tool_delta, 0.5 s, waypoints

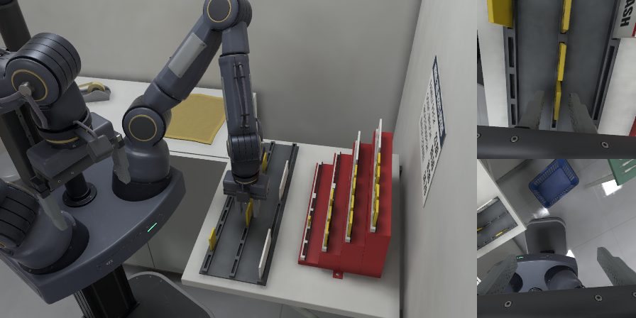R -251 502 496, 0 100 0, -64 0 -77, 110. L -27 927 842, 0 100 0, 97 0 -25, 34. Base. Camera 978, -4 66 75, 100 6 0

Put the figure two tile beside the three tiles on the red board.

L500500500500500500466 B500500500
